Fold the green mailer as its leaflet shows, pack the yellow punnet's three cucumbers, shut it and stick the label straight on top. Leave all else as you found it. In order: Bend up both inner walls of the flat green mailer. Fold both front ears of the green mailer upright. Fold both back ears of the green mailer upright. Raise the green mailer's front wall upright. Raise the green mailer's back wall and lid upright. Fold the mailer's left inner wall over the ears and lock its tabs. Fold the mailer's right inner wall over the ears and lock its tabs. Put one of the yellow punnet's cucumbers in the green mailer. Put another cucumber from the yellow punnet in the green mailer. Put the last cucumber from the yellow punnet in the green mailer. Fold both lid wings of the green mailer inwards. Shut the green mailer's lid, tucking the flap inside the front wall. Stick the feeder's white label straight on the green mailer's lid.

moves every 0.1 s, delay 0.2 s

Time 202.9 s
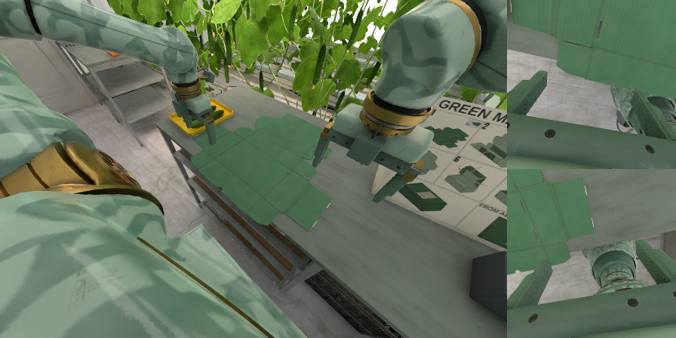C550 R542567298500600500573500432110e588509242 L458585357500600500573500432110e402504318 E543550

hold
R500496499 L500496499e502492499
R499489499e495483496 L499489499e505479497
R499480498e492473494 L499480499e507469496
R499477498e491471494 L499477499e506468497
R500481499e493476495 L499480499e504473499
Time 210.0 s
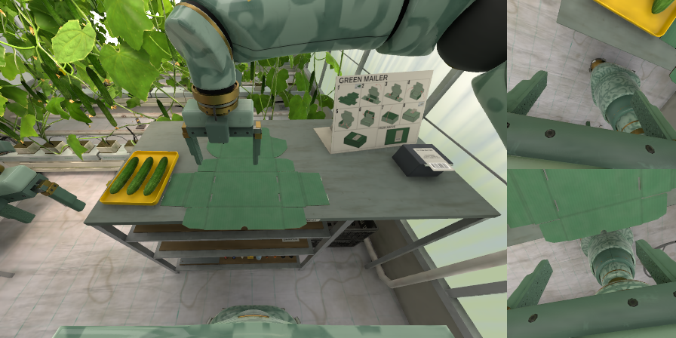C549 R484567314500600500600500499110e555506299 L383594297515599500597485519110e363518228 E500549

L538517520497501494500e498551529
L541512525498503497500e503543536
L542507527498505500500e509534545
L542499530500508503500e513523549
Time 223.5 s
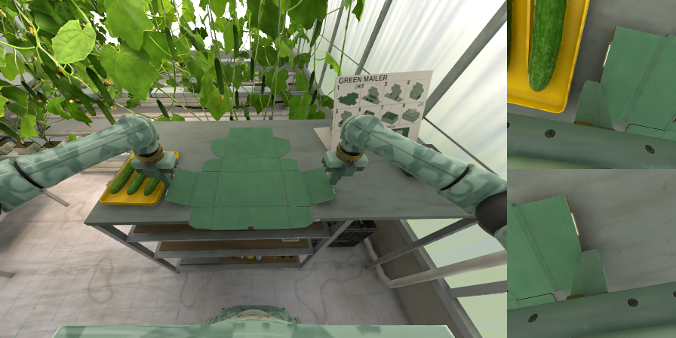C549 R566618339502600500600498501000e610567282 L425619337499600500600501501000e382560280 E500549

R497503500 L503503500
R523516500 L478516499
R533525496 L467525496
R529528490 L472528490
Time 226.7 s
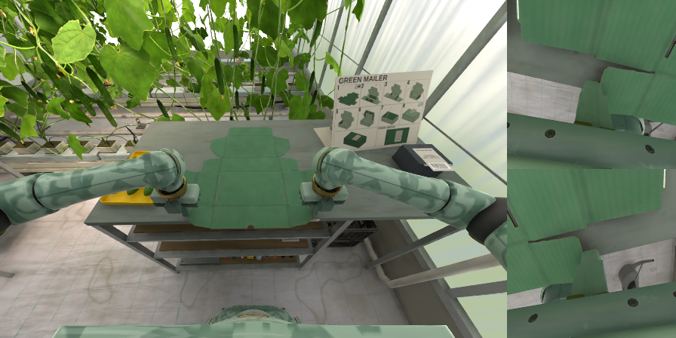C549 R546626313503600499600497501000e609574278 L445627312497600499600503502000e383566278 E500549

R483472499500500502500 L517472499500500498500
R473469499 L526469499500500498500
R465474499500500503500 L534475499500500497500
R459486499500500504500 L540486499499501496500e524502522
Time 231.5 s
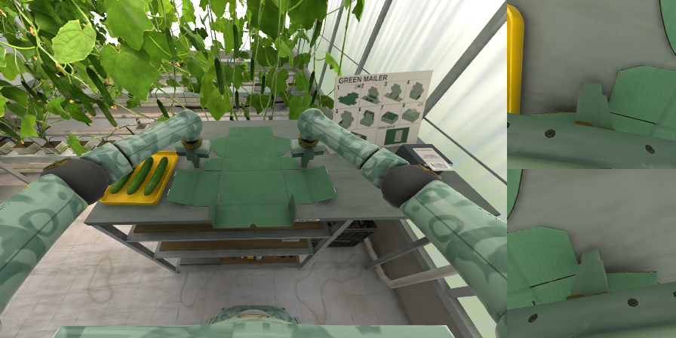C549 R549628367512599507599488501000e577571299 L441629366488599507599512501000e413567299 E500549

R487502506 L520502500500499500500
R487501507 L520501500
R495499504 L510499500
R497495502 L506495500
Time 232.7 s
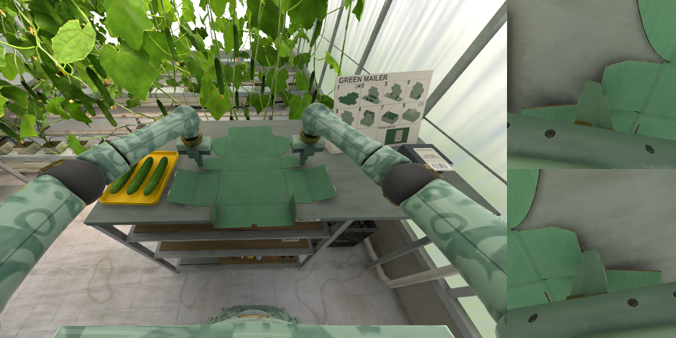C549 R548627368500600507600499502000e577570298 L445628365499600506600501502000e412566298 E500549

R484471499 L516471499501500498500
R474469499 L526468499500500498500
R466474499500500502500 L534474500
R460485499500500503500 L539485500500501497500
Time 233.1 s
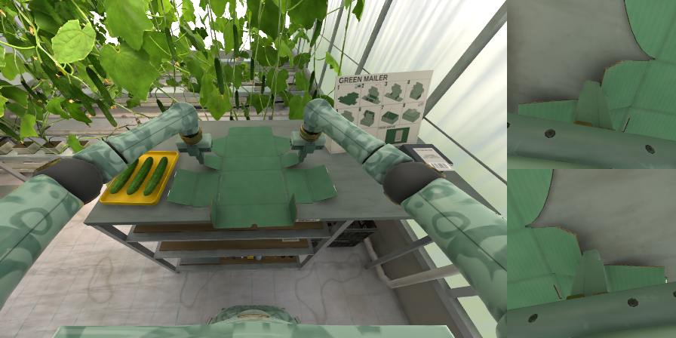C549 R543620368497600507600503502000e577570299 L449622365502600508600498502000e411566298 E500549

R459495500500500504500 L540494501500501496500
R460503499500500506500 L539503500500500494500
R464512498500500507500 L537512500500500493500
R470524498500500506500 L532523500500500494500
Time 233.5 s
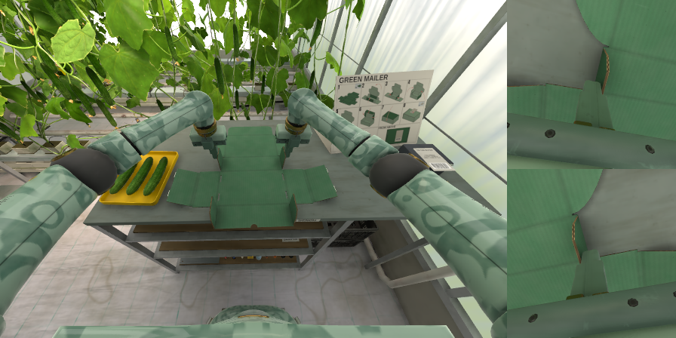C549 R528615368493600506600507502000e570566301 L464616365507600507600493502000e419563301 E500549

R477529499 L524529500
R486523499 L513523500501500498500
R494513499501500501500 L505513499
L501505499
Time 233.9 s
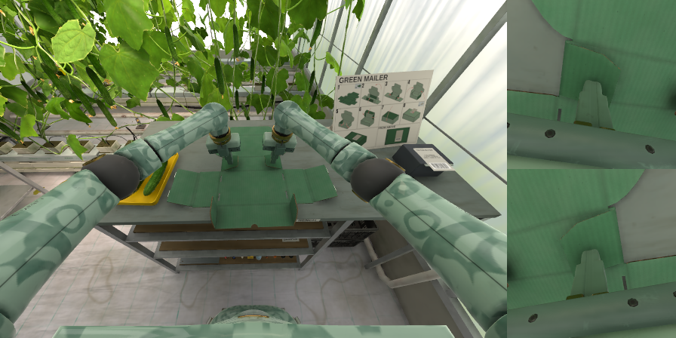C549 R516624368487599506599513502000e561569301 L476626365513599507599487502000e428567302 E500549

hold
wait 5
R499500499 L501499499
R497480500 L503480499
R495459498500500500530 L505459497499502501540
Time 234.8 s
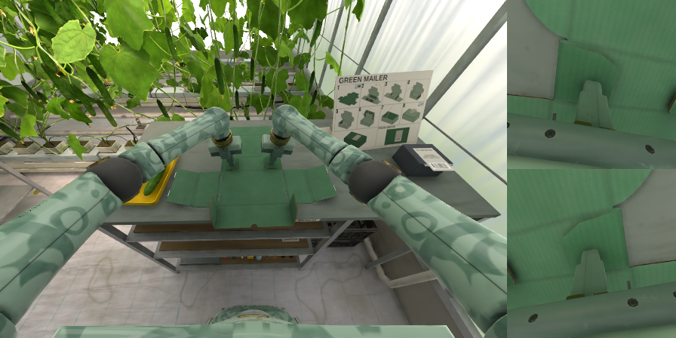C549 R515626368486599507599514502000e560571301 L477627366514599508599486502000e429569302 E500549

R496454486502500498500 L504456485499511503500
R500465470503501496500 L503468470499521505500
R504479457504501495500e538505493 L501483457498531507500
R506486448504500494500 L500490449498537509500
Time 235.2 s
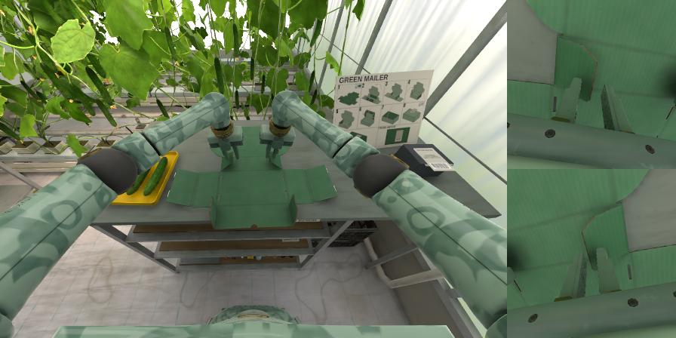C549 R514613366487599508599513502030e563567302 L478615363513599506599487496040e427563303 E500549

R507489443504500493500 L501494444499540509500
R508490444504500494500 L503495444501540507500
R512494449504500496500 L508497445505540503500
R516499453503500498500 L513499444508539499500
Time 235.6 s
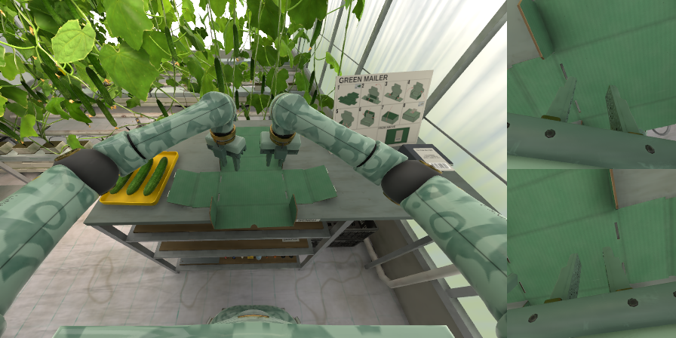C549 R516607346495599515600504502030e578569299 L479609344504600502586497450040e419563301 E500549

R518503456e528501488 L516500444509539496500e485521486
R519504458501500499500e526502486 L516500444509539496500e489524486
R519504458501500499500e526501486 L516500445510539495500e492524486
R518504461501500500500 L515499449509535495500e495521487
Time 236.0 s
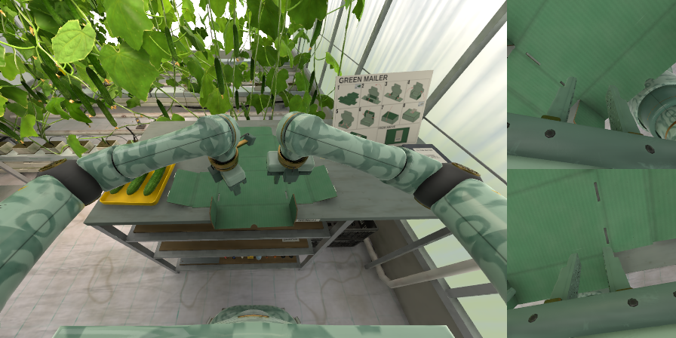C549 R521606327499598520600501502030e590567295 L483608323508599511547506412040e411568297 E500549

R512503475 L510499467506523497500e498514491
R505501490500500500500 L504499487
hold
hold
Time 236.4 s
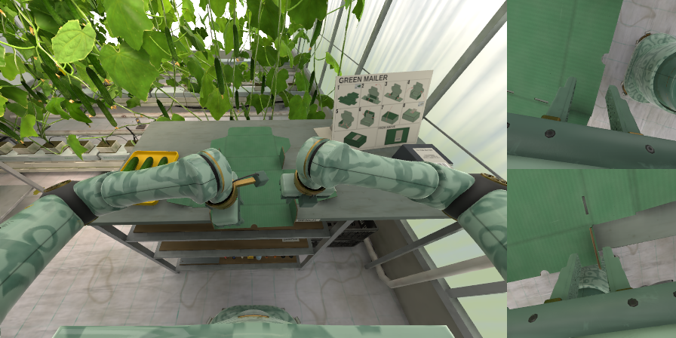C549 R528607312499597523600500502030e599568290 L489608304520596518503518402040e409576292 E500549

R501512501506500500500
R502524502513499500500
R501531504517499500500
R500529505517499501470
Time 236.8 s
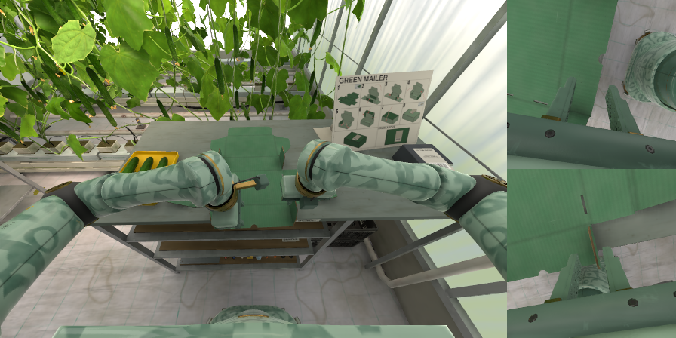C549 R528609312499597525600500502030e599570288 L489608303521596518502517402040e409576292 E500549

R499519503511500501500
R500507500505500500500
R500502500
R500502501498500500500
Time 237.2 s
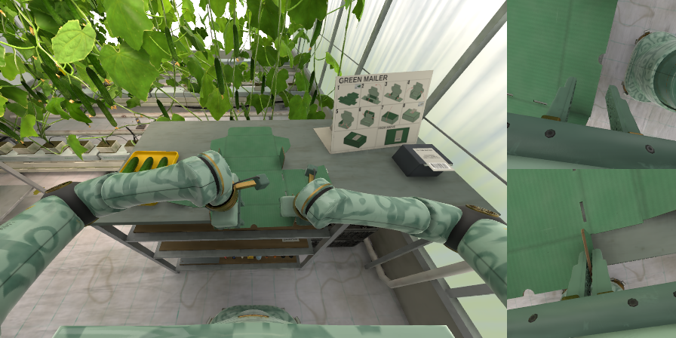C549 R528620314498590544600500503003e601581280 L489608303520596517502517402040e409576292 E500549

R500500504488500499500
R500498508477500499500 L500500500
R500497510470500499500
R500498511468500499500
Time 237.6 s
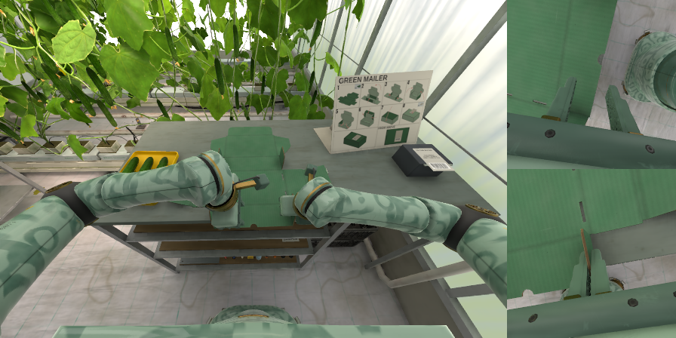C549 R528620315499592540600500504002e600580282 L489608303520596518502517402040e409577292 E500549

R500499511468501498500
R501501511468501498500e476486521 L502501501
R501503511468501498500e472489520 L511503504502500500500
R501504510471500499500e470490518 L522506507504499500500
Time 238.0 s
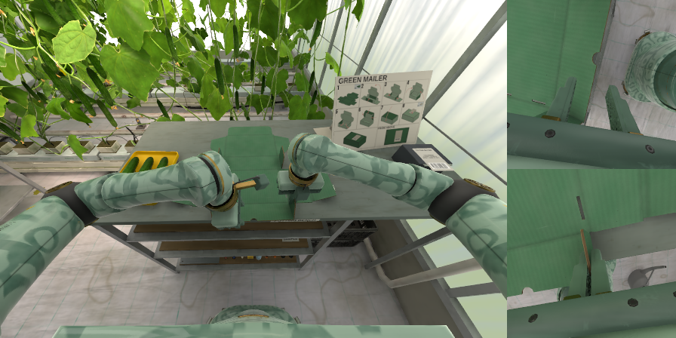C549 R528617319500600499600500504002e594571292 L489608304520596518502518402040e409577292 E500549

R500505507480500499500 L528508508505499500500
R500506503491500500500 L528510509506499500500
L520519514511500500500
R501507500 L512528520516500500500
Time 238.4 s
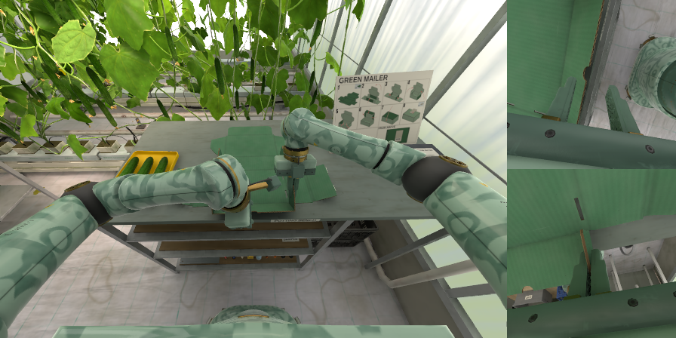C549 R528615323502591459600500504002e583565299 L497611305520596522503522402040e417579294 E500549

L507530522517500500500
L506526519515500500500
L505515513510500500500
L502505507506501500460
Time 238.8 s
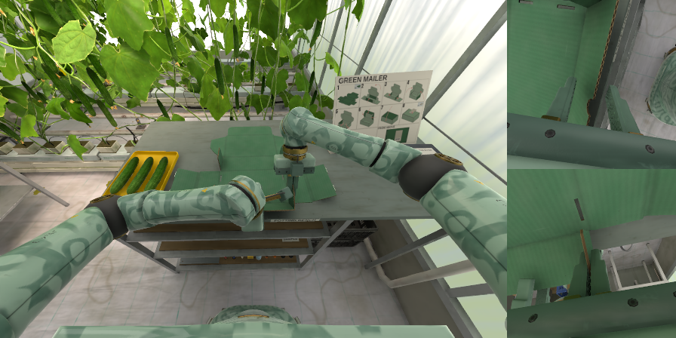C549 R528616323501591458600500504002e583565300 L503621313519590539503539408040e422587290 E500549

hold
R501507499500500500528 L499499502
hold
R500502499
